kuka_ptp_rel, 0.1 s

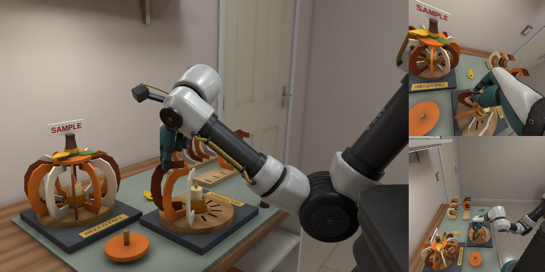R joints 21 7 107 -26 -99 55, 487 -352 173, 18 2 -98, 43 -90 6, 0, tips 15 39 125, 16 55 126, 7 44 65, -10 41 59, -22 41 53. Torso joints 449. Base. Camera 279 320 422, 17 -95 -25, -98 -17 1

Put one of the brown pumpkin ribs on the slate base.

PTP_REL {A1 -0.26, A2 0.34, A3 -0.11, A4 0.37, A5 0.27, A6 0.29}
